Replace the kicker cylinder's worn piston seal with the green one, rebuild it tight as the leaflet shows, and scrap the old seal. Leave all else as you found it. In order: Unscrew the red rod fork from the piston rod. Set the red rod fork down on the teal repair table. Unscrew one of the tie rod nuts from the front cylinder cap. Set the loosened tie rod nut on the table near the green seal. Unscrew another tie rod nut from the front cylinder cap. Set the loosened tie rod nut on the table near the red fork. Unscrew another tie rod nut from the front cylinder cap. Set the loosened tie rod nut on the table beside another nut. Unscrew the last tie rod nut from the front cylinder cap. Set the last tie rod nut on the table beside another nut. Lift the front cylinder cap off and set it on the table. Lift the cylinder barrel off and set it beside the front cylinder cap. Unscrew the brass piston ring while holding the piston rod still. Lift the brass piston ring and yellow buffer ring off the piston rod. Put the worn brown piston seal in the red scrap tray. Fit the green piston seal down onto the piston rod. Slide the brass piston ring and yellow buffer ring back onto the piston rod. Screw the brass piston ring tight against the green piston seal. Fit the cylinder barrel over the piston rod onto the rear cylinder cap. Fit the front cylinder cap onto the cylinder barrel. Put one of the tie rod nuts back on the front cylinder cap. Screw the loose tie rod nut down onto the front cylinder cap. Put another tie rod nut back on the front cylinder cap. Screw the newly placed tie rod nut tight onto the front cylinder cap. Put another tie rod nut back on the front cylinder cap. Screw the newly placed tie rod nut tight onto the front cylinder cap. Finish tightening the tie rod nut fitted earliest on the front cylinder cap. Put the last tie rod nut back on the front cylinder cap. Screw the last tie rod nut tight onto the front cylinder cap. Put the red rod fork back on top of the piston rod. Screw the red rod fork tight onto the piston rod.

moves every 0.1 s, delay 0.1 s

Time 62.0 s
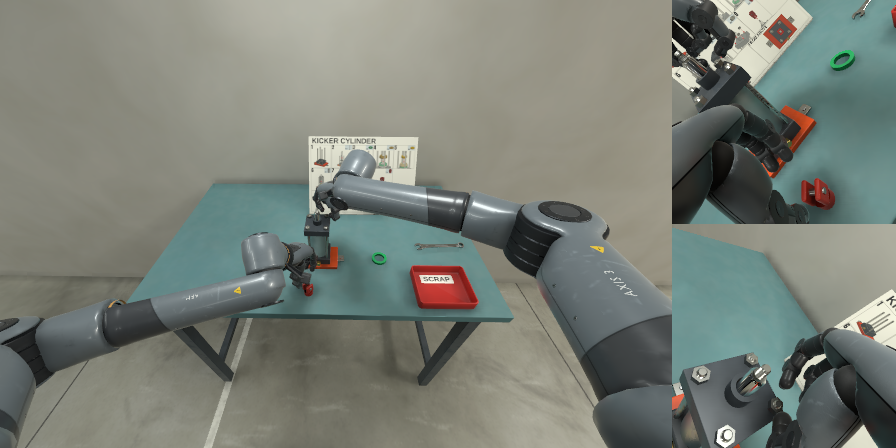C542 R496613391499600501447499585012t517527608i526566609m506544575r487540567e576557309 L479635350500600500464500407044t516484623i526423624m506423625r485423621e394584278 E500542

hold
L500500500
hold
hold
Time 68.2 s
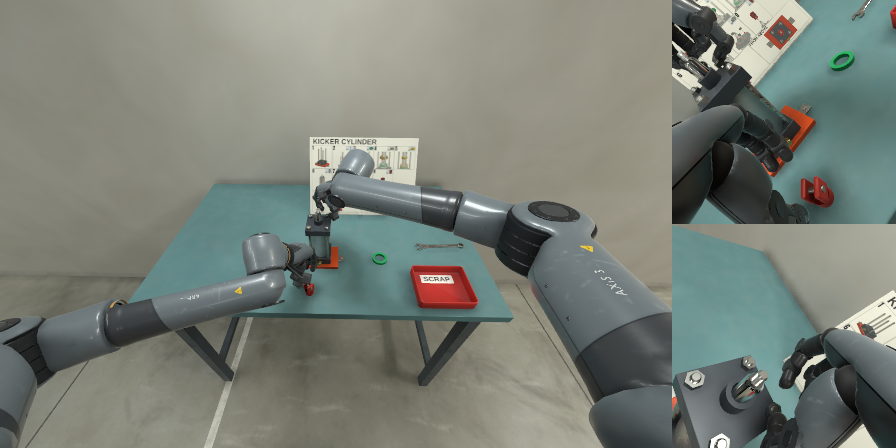C541 R497616395500600500447500585013t518526608i526566609m506544575r487540567e574560310 L479635351500600500464500407044t516484623i526423624m506423625r485423621e394584278 E500542

R502499494t499500500
hold
R499499498t501499500
R499501501
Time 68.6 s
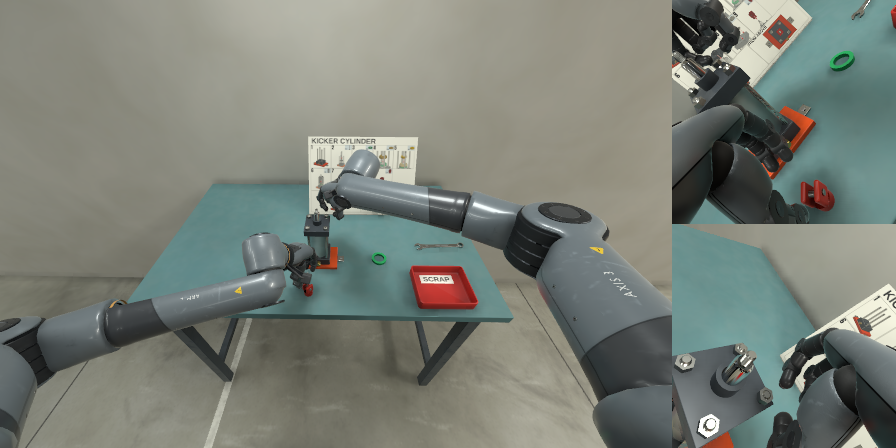C541 R499616393500600500447500585012t516527607i526566609m506544575r487540567e576560309 L480635351500600500464500407044t516484623i526423624m506423625r485423621e394584278 E500542

hold
hold
R495500494e501497500
R490501490
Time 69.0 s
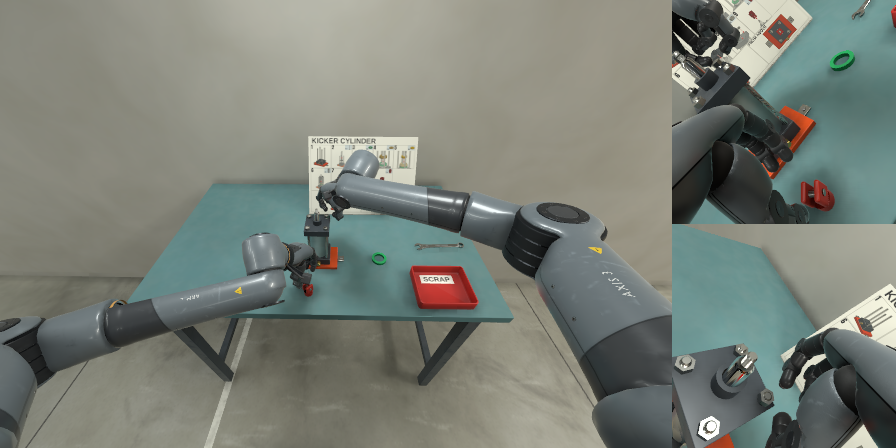C542 R498617393500600500447500585012t517526607i526566609m506544575r487540567e575559309 L479636350500600500464500407044t516484623i526423624m506423625r485423621e394584278 E500542

R485500493
R483499498
R494499507
R506499512t500501500
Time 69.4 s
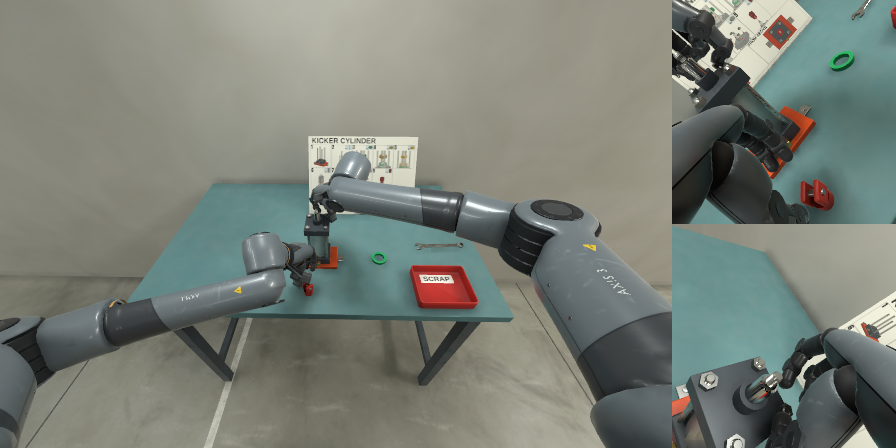C542 R492616391500600500447500585014t517525608i526566609m506544575r487540567e572559310 L479635350500600500464500407044t516484623i526423624m506423625r485423621e394584278 E500542

R514500514
R515502511t499504499
R514503498t499504499
R512501484t500501500
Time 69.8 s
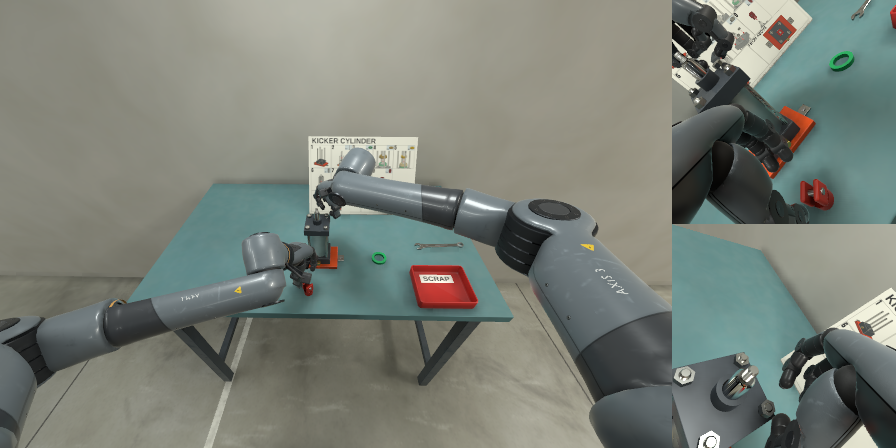C542 R497616394500600500447500585012t517527608i526566609m506544575r487540567e575559309 L479635350500600500464500407044t516484623i526423624m506423625r485423621e394584277 E500542

R503499479
R492499481
R485501488i500499500e497498501
R483502492e492498503
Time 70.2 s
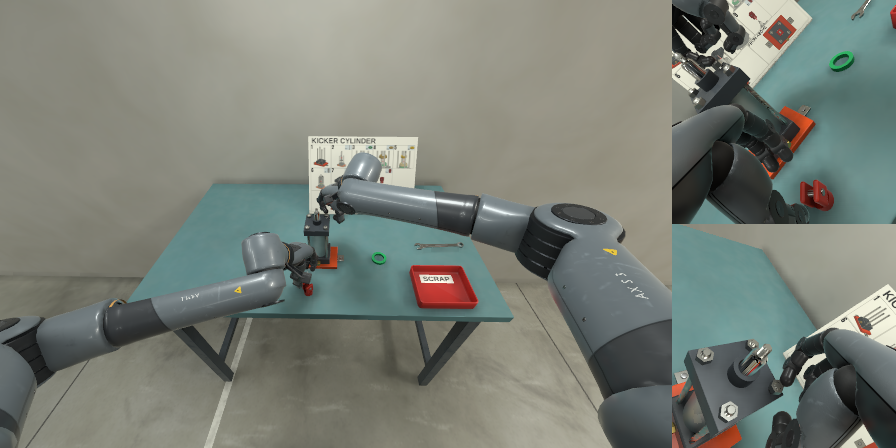C542 R497616387500600501447499585013t517527608i526570610m506544575r487540567e578559308 L479635350500600500464500407044t516484623i526423624m506423625r485423621e393584278 E500542

R486500504i500496499e485499505
R489498515i500499500e479500506
R499499519e485498504
R509500518e494500501
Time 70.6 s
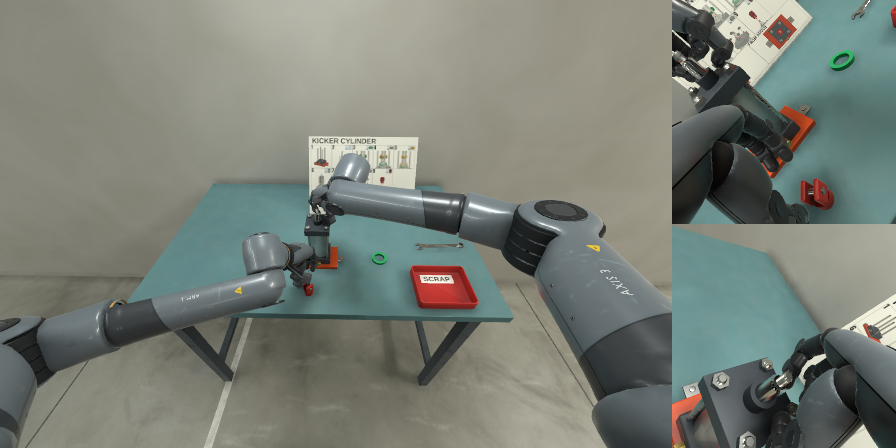C542 R492616390500600500447500585012t518526608i526566609m506544575r487540567e572559310 L479635351500600500464500407044t516484623i526423624m506423625r485423621e394584278 E500542

R516499515t498502499e502501499
R520501512e508499498
R519503501t495505497
R513503486t499502499
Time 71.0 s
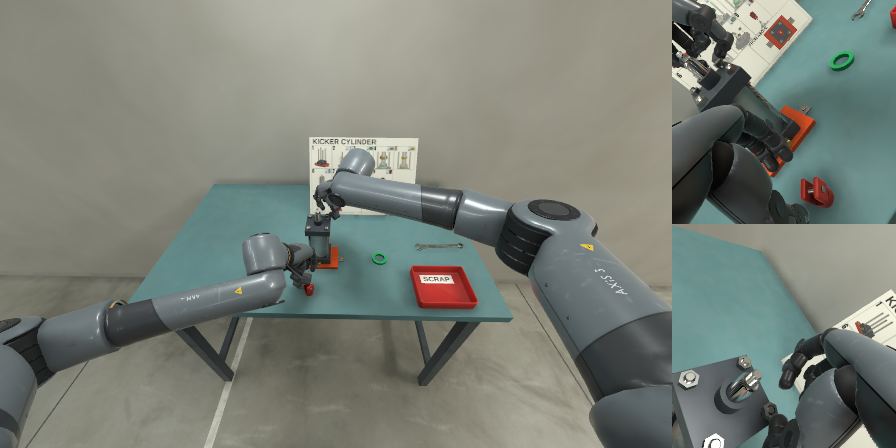C542 R498616394500600500447500585013t517526608i526566609m506544575r487540567e575559309 L479635350500600500464500407044t516484623i526423624m506423625r485423621e394584278 E500542

R501499480
R490498481
R485500487t501499500
R481502491i500496498 L499500500
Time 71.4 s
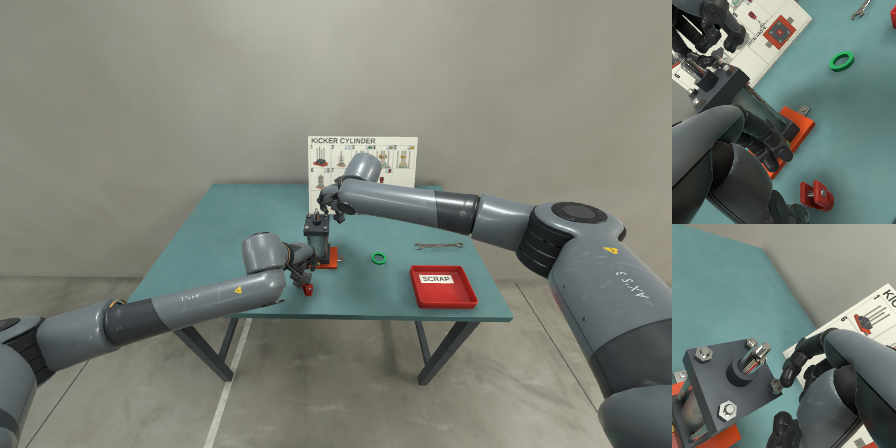C542 R497616388500600501447499585013t517527607i526570611m506544575r487540567e578559308 L479635350500600500464500407044t516484623i526423624m506423625r485423621e394584278 E500542

R485500504i500496498
R488497515i500499499
R499498519
R510500517
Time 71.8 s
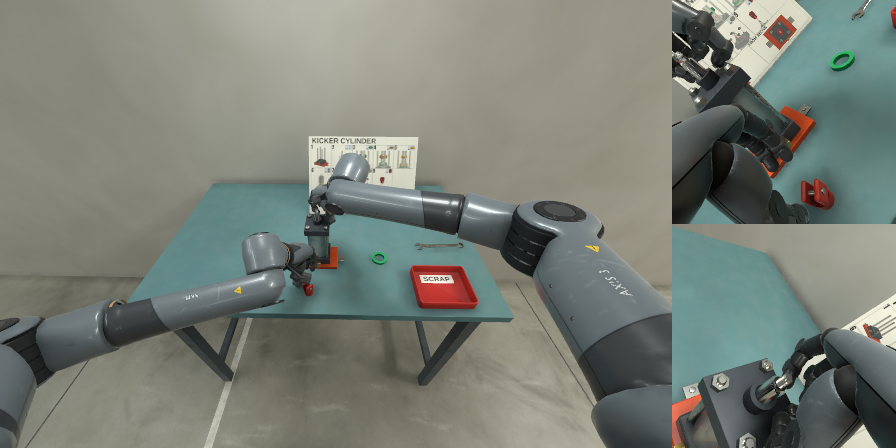C542 R491616390500600500447500585012t518526607i526566608m506544575r487540567e572559310 L479635350500600500464500407044t516484623i526423624m506423625r485423621e394584278 E500542

R517500515
R520501513t495503499
R520502508t493503499
R518502504t491505498 L504502503
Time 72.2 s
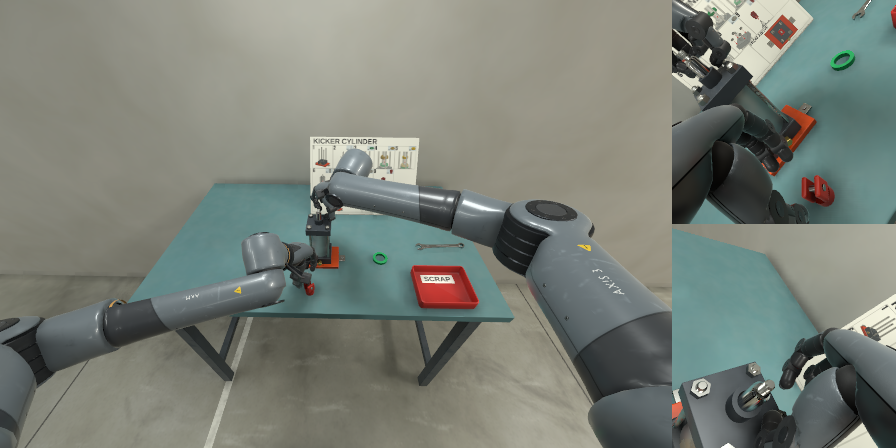C541 R497616394500600500447500585015t522523609i526566608m506544575r487540567e575559311 L480635351500600500464500407044t516484623i526423624m506423625r485423621e395584279 E500542

R506503498t496503499
R500499497t499501500e502497500 L499500499
Re500497500 L497499498
R497499499t501499500 L497499499
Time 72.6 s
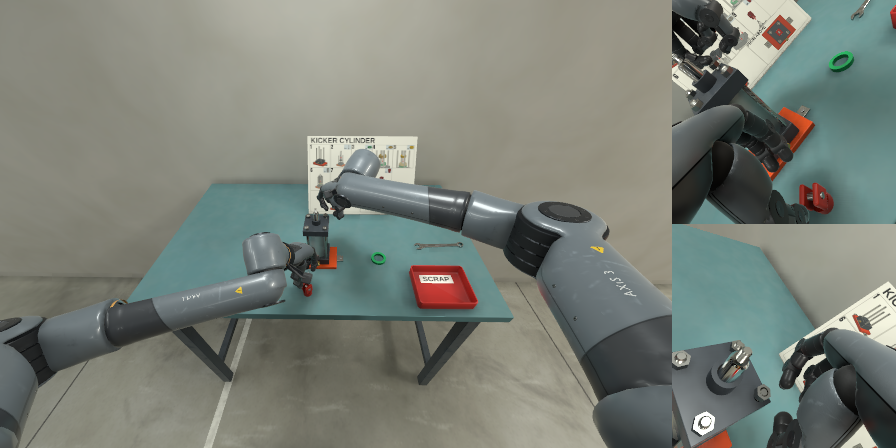C542 R498616393500600500447500585011t516528608i526566608m506544575r487540567e576559309 L480636350500600500464500407044t516484623i526423624m506423625r485423621e394584278 E500542

hold
hold
hold
hold
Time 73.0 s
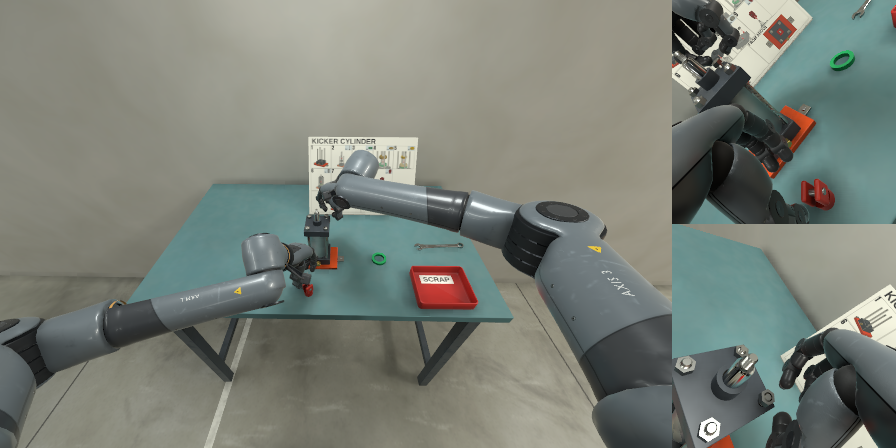C542 R498617393500600500447500585012t517527608i526566608m506544575r487540567e575559309 L479636350500600500464500407044t516484623i526423624m506423625r485423621e394584277 E500542

R500498499
L501500500
R501499500
R501500500
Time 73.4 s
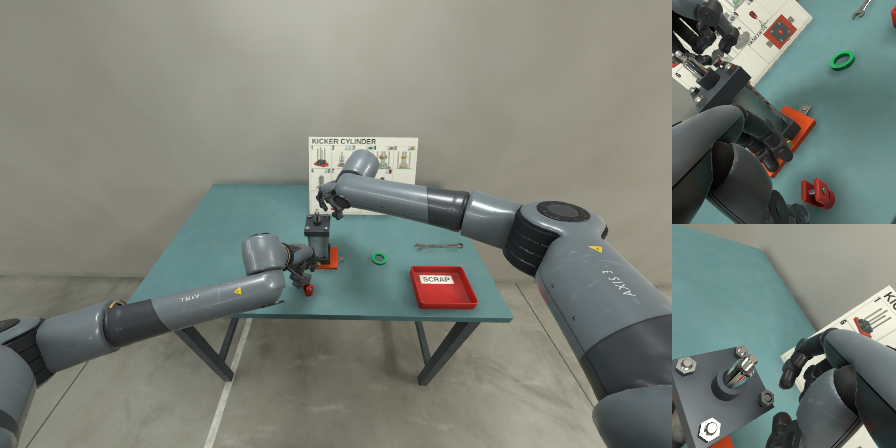C542 R498616393500600500447500585012t517527608i526566608m506544575r487540567e575559309 L479636350500600500464500407044t516484623i526423624m506423625r485423621e394584278 E500542

hold
hold
R495501494500501500500
R491501490500503500500
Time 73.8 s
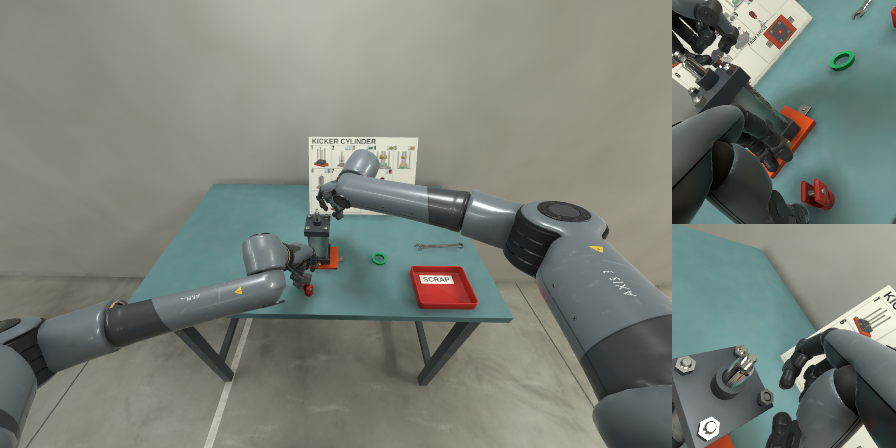C542 R497617392500600500447500585012t517527608i526566608m506544575r487540567e576559309 L479636350500600500464500407044t516484623i526423624m506423625r485423621e394584278 E500542

R494501492500510500500
R498500496500515500500
R499500499500512500500
R499499502500506500500
